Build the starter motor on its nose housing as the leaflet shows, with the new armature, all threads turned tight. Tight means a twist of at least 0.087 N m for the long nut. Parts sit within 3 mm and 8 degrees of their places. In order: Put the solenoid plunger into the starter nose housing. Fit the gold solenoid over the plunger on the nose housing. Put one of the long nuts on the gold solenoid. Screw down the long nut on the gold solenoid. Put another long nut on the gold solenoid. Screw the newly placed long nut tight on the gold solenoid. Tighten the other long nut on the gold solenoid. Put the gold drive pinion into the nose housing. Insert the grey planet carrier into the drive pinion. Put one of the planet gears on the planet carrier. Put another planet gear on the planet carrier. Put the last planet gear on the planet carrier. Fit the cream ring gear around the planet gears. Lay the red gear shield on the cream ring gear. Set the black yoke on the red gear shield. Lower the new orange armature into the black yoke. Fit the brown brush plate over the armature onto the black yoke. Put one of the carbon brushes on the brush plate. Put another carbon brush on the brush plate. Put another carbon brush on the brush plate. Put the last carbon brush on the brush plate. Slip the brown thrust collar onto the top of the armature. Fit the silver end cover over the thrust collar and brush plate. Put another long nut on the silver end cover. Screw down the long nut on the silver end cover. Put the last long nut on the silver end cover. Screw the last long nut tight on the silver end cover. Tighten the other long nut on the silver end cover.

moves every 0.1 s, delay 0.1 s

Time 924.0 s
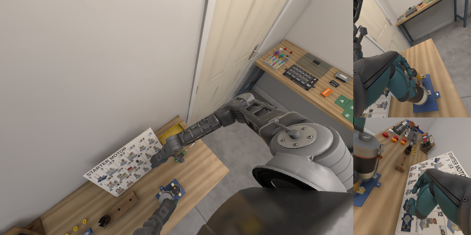C564 R476714276500600499412499452005t517532607i518562608m506543574r490540566e570626320 L492709220506600496441500419004t519467605i519439608m507456570r490459562e482634120

Lt500491498i501510497
Lt499492498i502509497
hold
Lt499492497
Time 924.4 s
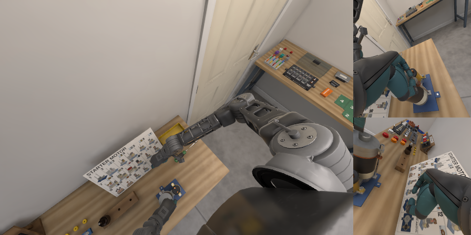C564 R475714276500600499412499452005t517532607i518562608m506543574r490540566e570626320 L492709220506600496441500419000t518465606i519443608m507456570r490459562e482634120

Lt498492496i501508496
Lt498492496
Lt499491496i502509496
Lt500491497
